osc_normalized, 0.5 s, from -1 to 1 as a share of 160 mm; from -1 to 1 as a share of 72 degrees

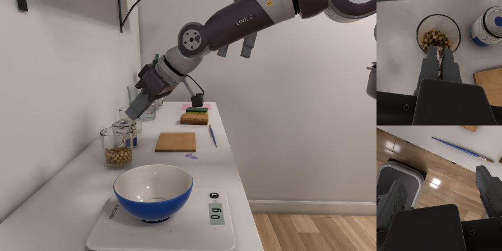R 503 -235 278, 22 14 -97, 56 -83 1, 94. L 757 -30 145, 66 -21 -72, -30 -95 1, 8. Camera 606 557 285, 4 -96 -28, -100 -4 0

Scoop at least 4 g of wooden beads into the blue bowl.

[0.000, 0.000, 0.000, 0.000, 0.000, 0.000, -1.00, -0.010, 0.015, -0.113, -0.050, -0.175, 0.007, 1.00]
